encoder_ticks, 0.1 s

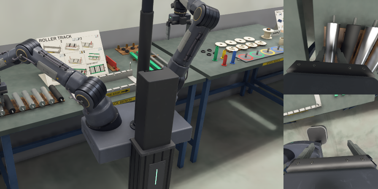R joints 14 -13 4 94 -19 95 -12, 294 -361 402, 0 0 -100, 0 -100 0, 110. L joints 33 56 -13 51 -5 61 -30, 515 574 31, 0 0 -100, 12 -99 0, 35. Torso joints 581. Base. Camera -1126 573 981, 77 -40 -49, -43 -90 6
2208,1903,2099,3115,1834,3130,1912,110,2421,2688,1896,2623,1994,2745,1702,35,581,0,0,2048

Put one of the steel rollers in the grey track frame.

2208,1903,2098,3116,1834,3130,1911,110,2419,2679,1895,2626,1993,2751,1702,26,581,0,0,2048
